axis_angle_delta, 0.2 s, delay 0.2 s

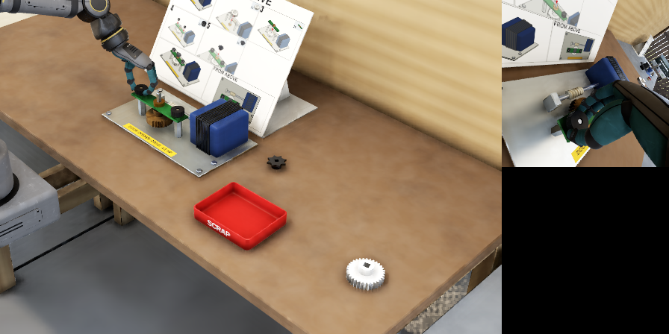R 507 69 78, -1 1 -100, 42 -91 -1, 23, tips 13 20 104, 20 56 105, 5 54 105. Base. Camera -460 -1306 1058, 56 59 -58, 73 -68 2

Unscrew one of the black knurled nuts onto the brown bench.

position: 0.0 -0.1 -0.1; rotation: 0.00 -0.01 1.00 53.9; gripper: 0.7; thumb: 0.0 1.5 -0.4; index: -0.1 -0.7 -0.2; middle: 0.0 -0.8 -0.3
base: 0.0 0.0 0.0
